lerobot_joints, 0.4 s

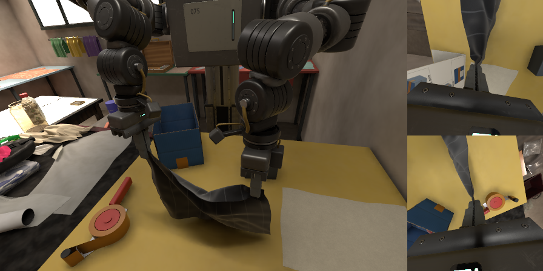R joints 109 5 -128 77 -56 21 -87, 619 -106 1078, 8 1 -100, 95 -31 8, 2. L joints 86 13 -89 56 -84 -8 32, 657 169 1027, 11 1 -99, -97 20 -10, 3. Torso joints 865. Base. Camera 957 141 1366, -81 -22 -54, -20 98 -8
{"right_j1.pos": 108.6, "right_j2.pos": 4.8, "right_j3.pos": -127.7, "right_j4.pos": 77.5, "right_j5.pos": -56.3, "right_j6.pos": 21.0, "right_j7.pos": -87.4, "right_grip.pos": 2, "left_j1.pos": 85.6, "left_j2.pos": 12.6, "left_j3.pos": -88.8, "left_j4.pos": 56.2, "left_j5.pos": -83.6, "left_j6.pos": -8.1, "left_j7.pos": 31.6, "left_grip.pos": 2, "t1.pos": 864.8, "forward.pos": 0.0, "left.pos": 0.0, "turn_left.pos": 0.0}

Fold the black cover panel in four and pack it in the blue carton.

{"right_j1.pos": 107.8, "right_j2.pos": 1.5, "right_j3.pos": -127.5, "right_j4.pos": 69.3, "right_j5.pos": -59.4, "right_j6.pos": 23.4, "right_j7.pos": -104.9, "right_grip.pos": 0, "left_j1.pos": 88.8, "left_j2.pos": 14.6, "left_j3.pos": -91.3, "left_j4.pos": 54.7, "left_j5.pos": -83.0, "left_j6.pos": -3.5, "left_j7.pos": 35.3, "left_grip.pos": 2, "t1.pos": 863.7, "forward.pos": 0.0, "left.pos": 0.0, "turn_left.pos": 0.0}
